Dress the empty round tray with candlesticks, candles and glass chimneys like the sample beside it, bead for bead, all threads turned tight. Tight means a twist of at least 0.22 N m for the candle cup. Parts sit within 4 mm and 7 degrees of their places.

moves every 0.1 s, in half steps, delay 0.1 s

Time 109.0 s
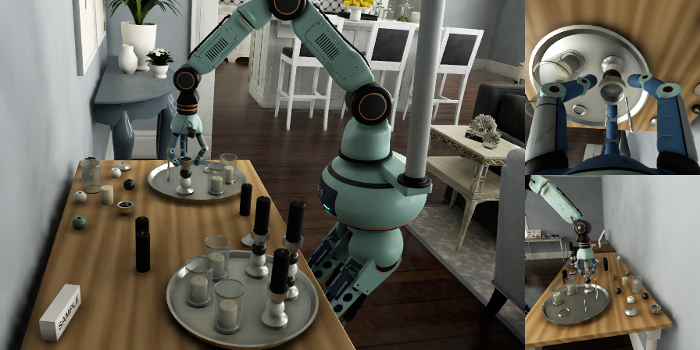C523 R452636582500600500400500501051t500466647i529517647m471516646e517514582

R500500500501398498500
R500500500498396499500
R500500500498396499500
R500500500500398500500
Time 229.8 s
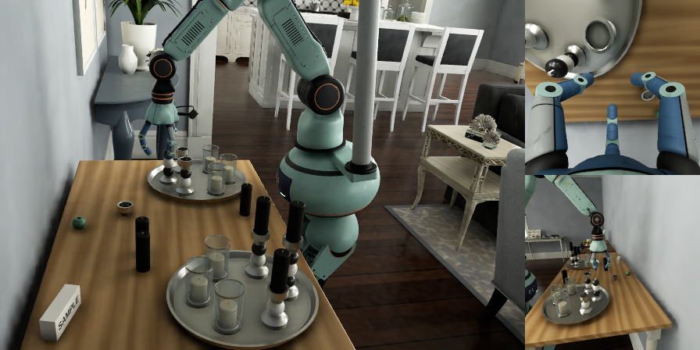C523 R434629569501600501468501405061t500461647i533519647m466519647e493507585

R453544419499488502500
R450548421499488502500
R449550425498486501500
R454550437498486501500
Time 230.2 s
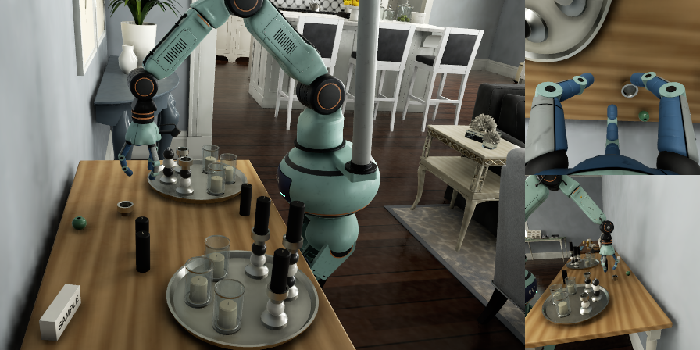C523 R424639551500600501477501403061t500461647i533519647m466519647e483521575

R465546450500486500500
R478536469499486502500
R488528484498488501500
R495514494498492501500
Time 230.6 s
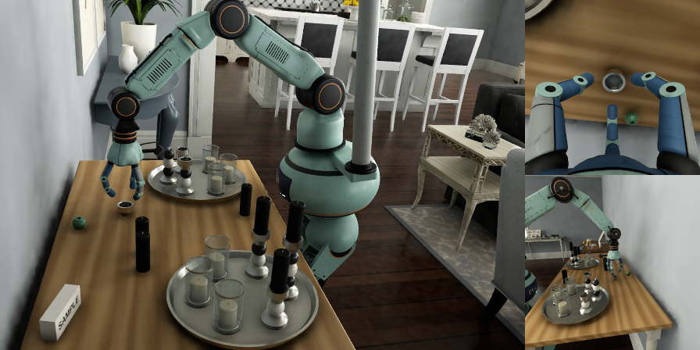C523 R417648541500600500488500401061t500461647i533519647m466519647e478530570

hold
R500500500500500500500
hold
hold
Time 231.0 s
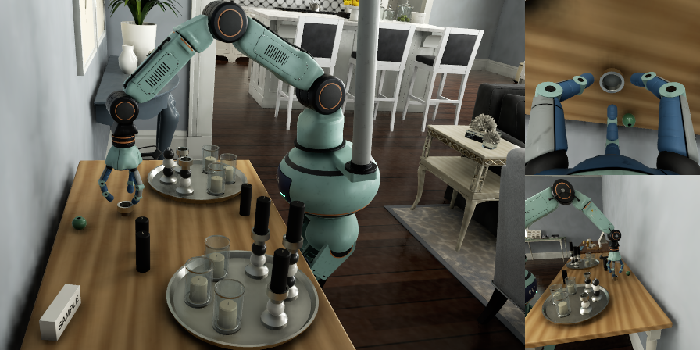C523 R417650541500600500490500400061t500461647i533519647m466519647e478531570

R499514502
R498528501
R498534499
R500530500t500506500i494497500m506497500
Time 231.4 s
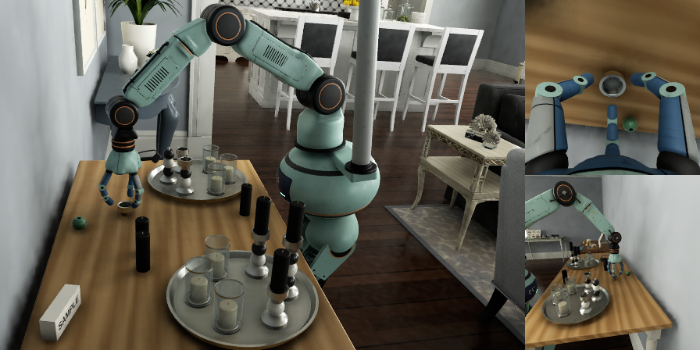C523 R417655541500600500490500400061t500461647i533519647m466519647e476534569

R500522500t500512500i489494500m511494500
R500510500499500502500t500512500i489494500m511494500
R500504500t500512500i489494500m511494500
Rt500503499i496498499m504498499
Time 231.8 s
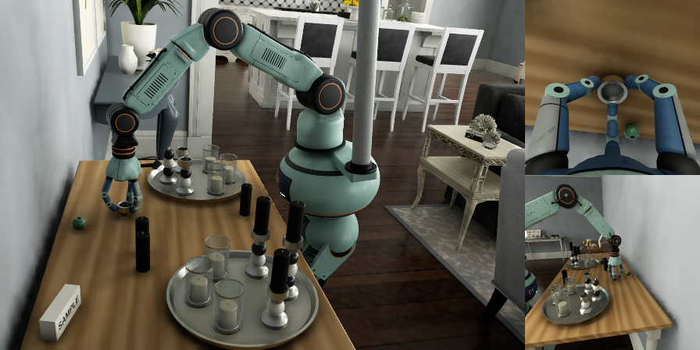C523 R417658541500600500490500400039t500472647i524514647m476514647e475536569

Rt500508497i490494495m510494495
Rt500513493i482489490m517490490
Rt500516493i479488489m520488489
hold
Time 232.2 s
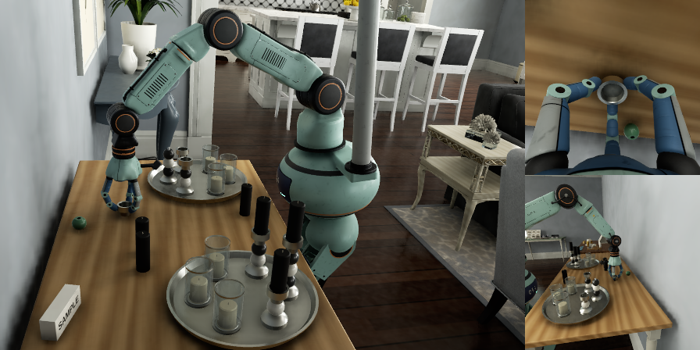C523 R417658541500600500490500400037t500473646i523513646m477513646e475536569

R500498500i480489490m519489491
R500490500500496500500
R501476502500492500500
R502458507500482500500
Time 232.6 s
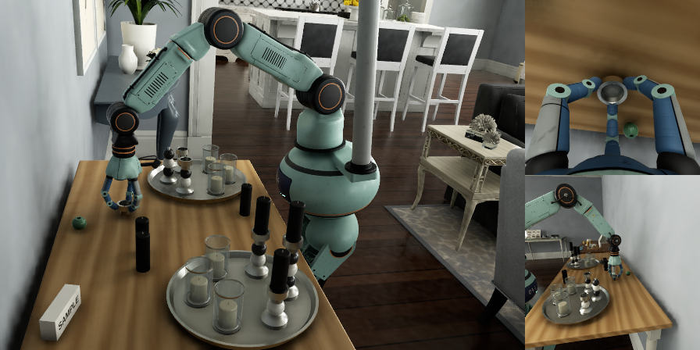C523 R417655541500600500493500400036t500474646i523513646m477513646e476534569

R504440514500474500500
R510426530500470500500
R516418546500468500500
R522424561501468498500
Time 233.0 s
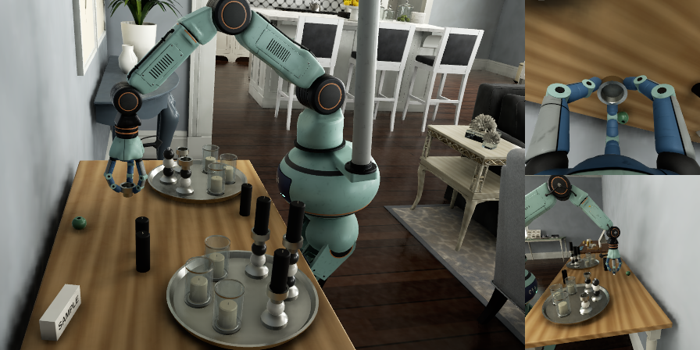C523 R419640547499600499515500401036t500474646i523513646m477513646e482522575

R525432572502468499500
R527440579501468498500
R527448585501468498500
R528456589500470500500
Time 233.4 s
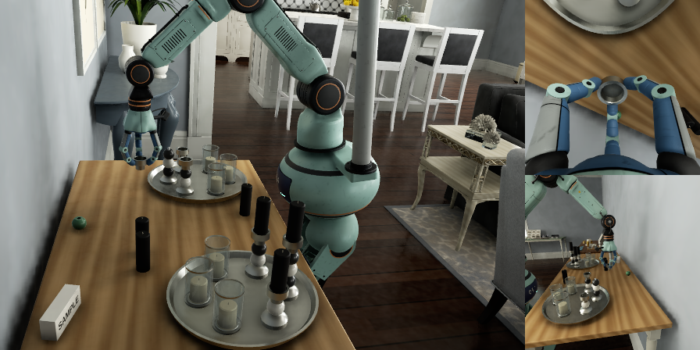C523 R424627564500600499538500408036t500474646i523513646m477513646e490510585

R530462590500470500500
R532468591502468499500
R530474590502468499500
R528484583501468498500
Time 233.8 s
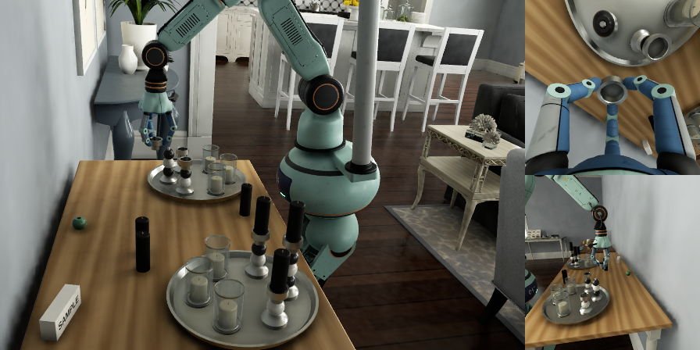C523 R431619585499600499559500419036t500474646i523513646m477513646e499502594

R522492567501470498500
R516502546502470501500i481488490m519490491
R509508528502470501500
R504506514501482498500
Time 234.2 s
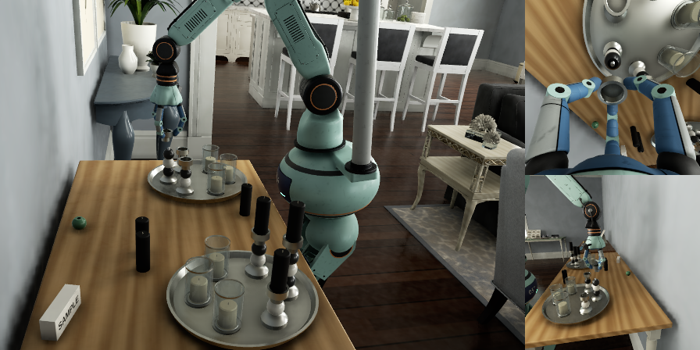C523 R435619596499600500576500435036t500474646i523513646m477513646e501499598

hold
R500500500
R501500498502500501500
hold
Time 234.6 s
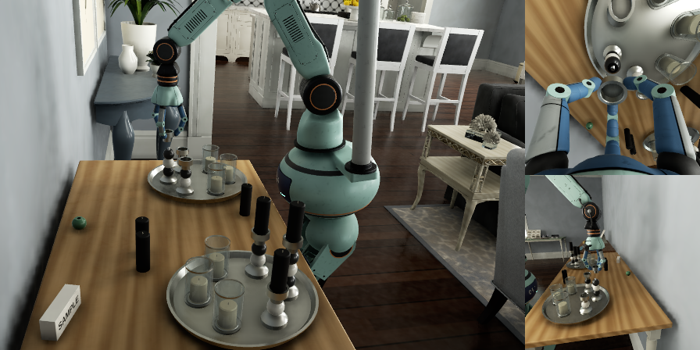C523 R435620596500600500578500437036t500473646i523513646m477513646e501500598

hold
R503512518
R506524531
R503526520498500499500
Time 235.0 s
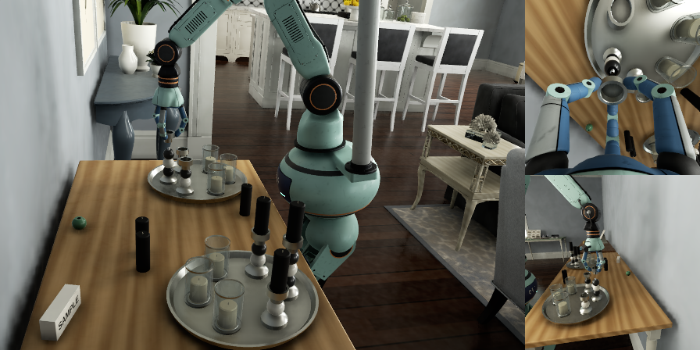C523 R435622600500600500578500437036t500473646i523513646m477513646e500500599

R501522502
R501518498
R501512498
R500508500
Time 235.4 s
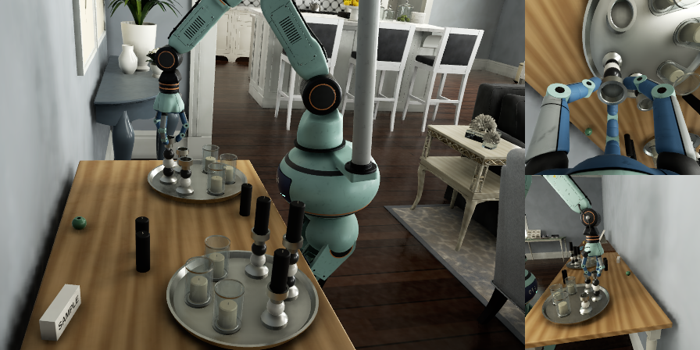C523 R436626600500600500578499437036t500473646i523513646m477513646e498502599

R500506500m518489492
hold
hold
R500500500499542502500
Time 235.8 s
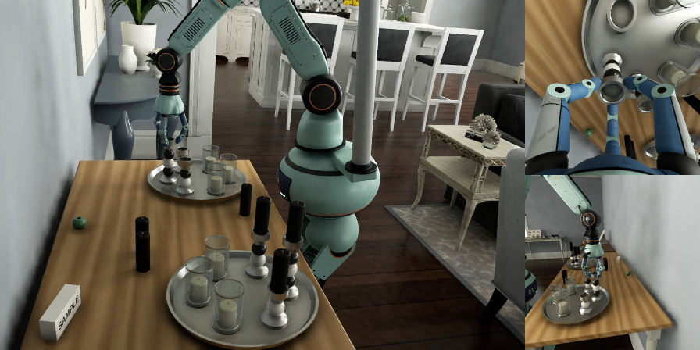C523 R436627600500600500578500437036t500474646i523513646m477513646e497502599

R500502500499586502500
R500502500500600500500
R500500500500602500500
R500500500500602500500
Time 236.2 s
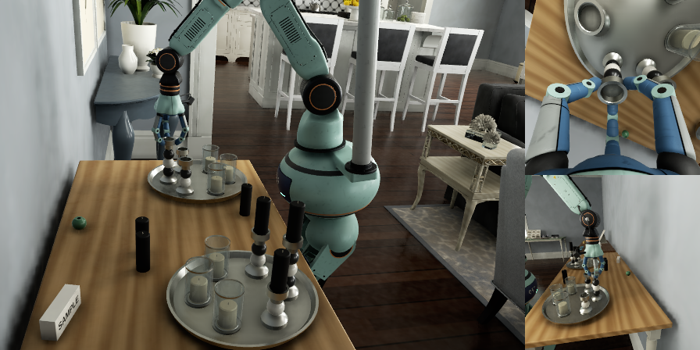C523 R436627600499600500518500402036t500474646i523513646m477513646e498502599

R500502500500602500500
R500502500500604500500
R500500500500604500500
R500500500500604500500
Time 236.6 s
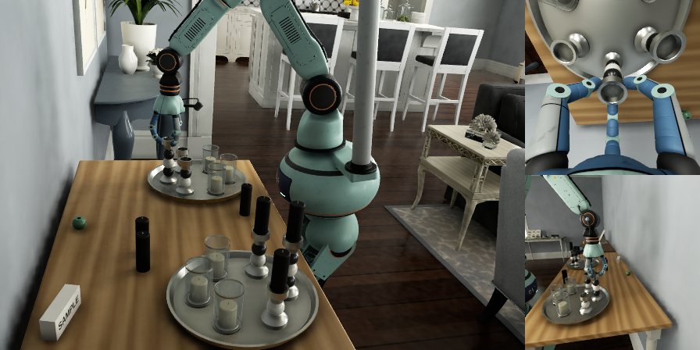C523 R436627600499600500445500417036t500474646i523513646m477513646e498502599

R500502500500602500500
R500502500500602500500
R500500500500602500500
R500500500500602500500i480489490m518488491
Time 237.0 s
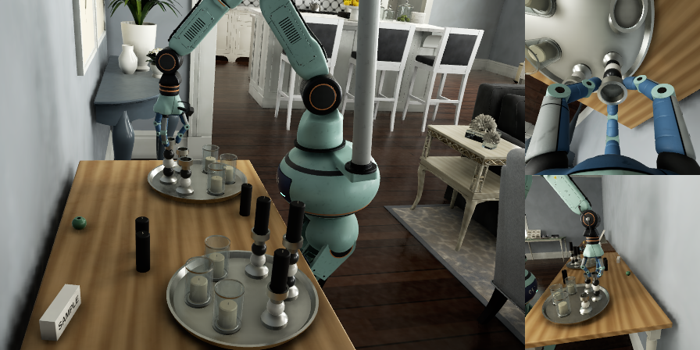C523 R436627600500600500402500479036t500474646i523513646m477513646e497502599

R500502500500602500500
R500502500502602501500
R500500500502602501500
R500502500500604500500
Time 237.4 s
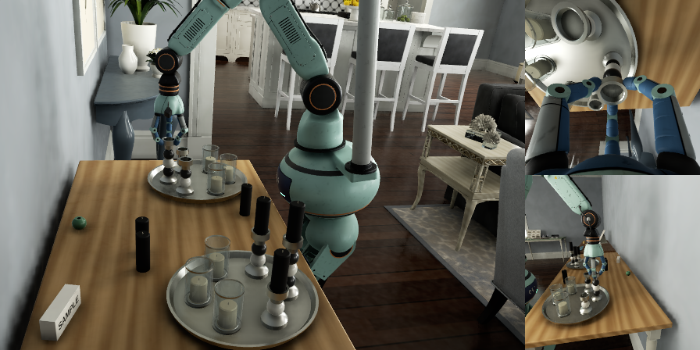C523 R436627600500600501415500553036t500474646i523513646m477513646e497502599

R500502500499602502500
R500500500502602501500
R500500500502602501500
R500502500500602500500
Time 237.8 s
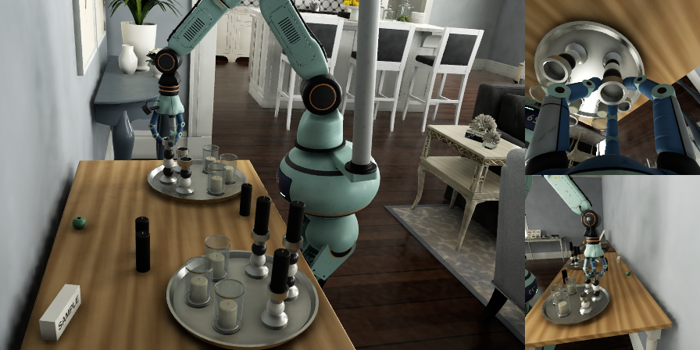C523 R435627600501600501477500597036t500474646i522513646m477513646e497502599

R500502500500602500500
R500500500500600500500
R500502500502600501500
R500502500502602501500
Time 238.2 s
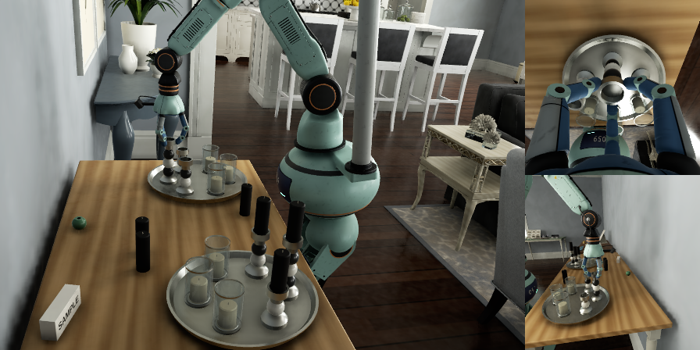C523 R436627600501600500552500586036t500474646i522513646m477513646e497503599

R500500500500602500500
R500502500500602500500
R500502500502594501500
R500500500500560500500
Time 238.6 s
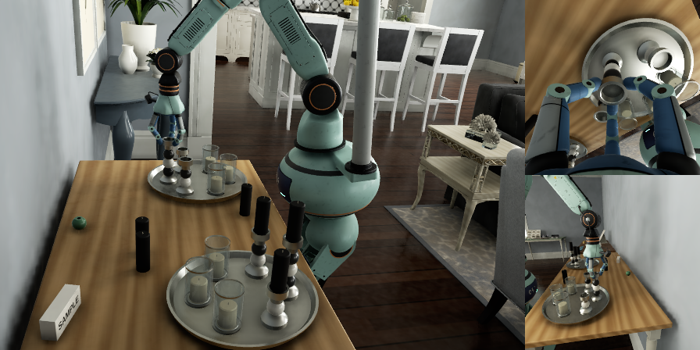C523 R436627600500600500596500528036t500474646i522513646m477513646e497502599

R500502500500522500500
hold
hold
R500502500501482498500t500512496i485491494m514491494
